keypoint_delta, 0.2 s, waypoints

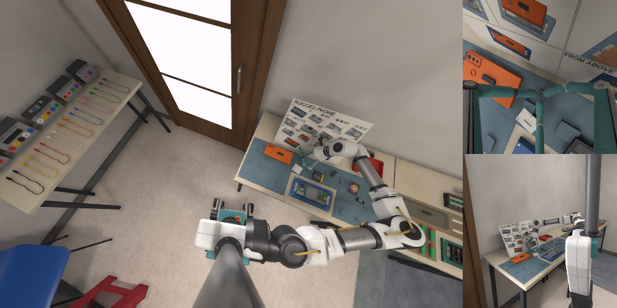R 436 940 337, -29 94 18, 80 34 -49, 15, tips 0 -14 168, 12 7 167, -12 7 167. Base. Camera 944, -1 93 36, 100 1 0

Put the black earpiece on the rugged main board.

R496512500501499509505502500t500500499i500500500m500500500 B500500500
